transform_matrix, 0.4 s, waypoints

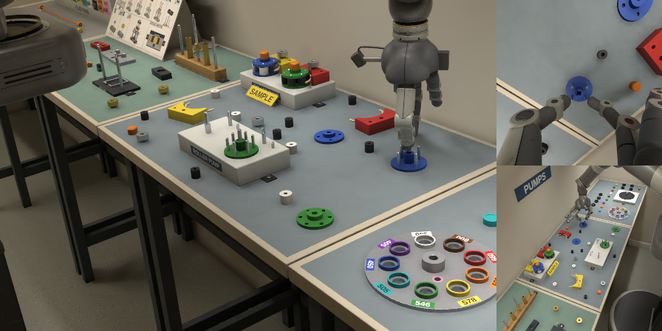R 671 -250 67, 0 0 -100, 81 59 0, 30, tips 0 -28 176, 30 122 159, 0 25 178, -30 125 157. Base. Camera -175 -1113 602, 45 78 -44, 84 -54 -10
matrix: -0.590 0.807 0.001 0.671 0.807 0.590 -0.002 -0.250 -0.002 0.000 -1.000 0.067; gripper: 0.030; thumb: 0.000 -0.028 0.176; index: 0.030 0.122 0.159; middle: 0.000 0.025 0.178; ring: -0.030 0.125 0.157
base: 0.000 0.000 0.000

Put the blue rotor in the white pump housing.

matrix: -0.598 0.801 0.001 0.670 0.801 0.598 -0.002 -0.249 -0.002 0.000 -1.000 0.028; index: 0.030 0.126 0.156; middle: 0.000 0.026 0.178; ring: -0.030 0.125 0.156
